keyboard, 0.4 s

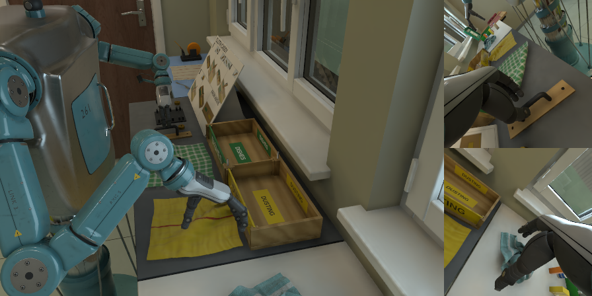R -30 546 605, 0 100 0, 100 0 2, 96, tips 15 -12 123, 21 106 124, 4 106 125. L -235 661 1313, 0 100 0, -27 0 96, 25, tips 15 -27 124, 21 -67 125, 4 -67 125. Base. Camera 735, -1 51 86, 100 2 0

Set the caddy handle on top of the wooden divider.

L> f17
